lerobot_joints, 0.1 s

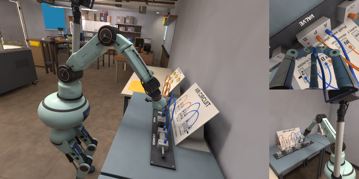R joints 19 36 95 53 27 -84, 614 -134 99, 49 18 -85, 80 31 52, 10, tips 0 -12 145, 12 6 145, -12 6 145. Torso joints 291. Base. Camera 351 -835 572, 7 91 -41, 99 -3 10
{"j1.pos": 19.4, "j2.pos": 35.5, "j3.pos": 95.2, "j4.pos": 52.6, "j5.pos": 27.1, "j6.pos": -84.4, "grip.pos": 7, "thumb_x.pos": 0.0, "thumb_y.pos": -11.9, "thumb_z.pos": 144.6, "index_x.pos": 11.7, "index_y.pos": 6.2, "index_z.pos": 145.0, "middle_x.pos": -12.0, "middle_y.pos": 5.8, "middle_z.pos": 145.1, "t1.pos": 291.4, "forward.pos": 0.0, "left.pos": 0.0, "turn_left.pos": 0.0}

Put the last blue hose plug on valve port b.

{"j1.pos": 19.2, "j2.pos": 36.0, "j3.pos": 94.4, "j4.pos": 49.8, "j5.pos": 27.2, "j6.pos": -81.8, "grip.pos": 0, "thumb_x.pos": 0.0, "thumb_y.pos": -9.7, "thumb_z.pos": 143.6, "index_x.pos": -4.2, "index_y.pos": 3.0, "index_z.pos": 137.0, "middle_x.pos": 5.0, "middle_y.pos": 2.8, "middle_z.pos": 136.1, "t1.pos": 291.4, "forward.pos": 0.0, "left.pos": 0.0, "turn_left.pos": 0.0}
